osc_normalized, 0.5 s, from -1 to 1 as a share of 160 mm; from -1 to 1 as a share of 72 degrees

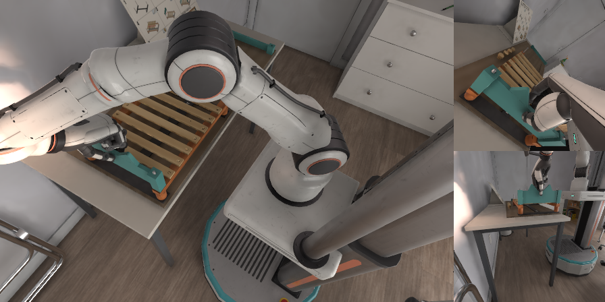R 542 236 938, -21 -11 -97, 12 -99 9, 6, tips 21 54 176, 33 82 177, 8 81 178, -14 61 79, -31 60 72. Base. Camera 81 421 1617, 24 -48 -84, -83 -55 8

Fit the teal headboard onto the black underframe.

[-0.001, -0.006, -0.035, 0.000, 0.000, 0.000, 0.91, -0.015, -0.197, 0.081, 0.017, 0.101, 0.036, 0.000, 0.111, 0.056, 0.000, 0.000, 0.000, 0.000, 0.000, 0.000, 0.000, 0.000, 0.000]
